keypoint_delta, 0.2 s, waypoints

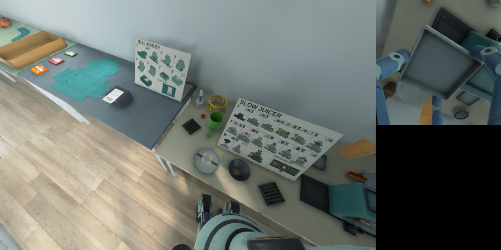R 881 507 -70, 0 100 0, -88 0 47, 101, tips 0 -55 147, 54 28 147, -52 27 147. Base. Camera 1462, 0 85 53, 100 0 0

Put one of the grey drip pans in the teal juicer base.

R501548494487500505513500491t500507500i479494499m521495499 B500500500
